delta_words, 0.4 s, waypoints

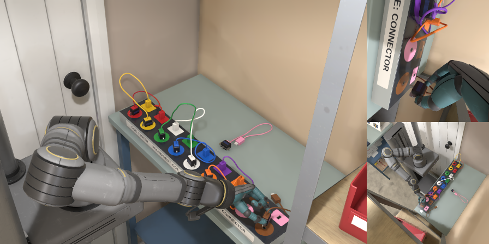R 198 894 723, 72 57 -39, 48 -1 88, 12, tips 13 21 104, 13 55 105, 5 37 57. Base. Camera 1838, 1 65 76, 100 -1 0

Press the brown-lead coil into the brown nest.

R right 0 close 12t500505499i500496499m500500500 B500500500
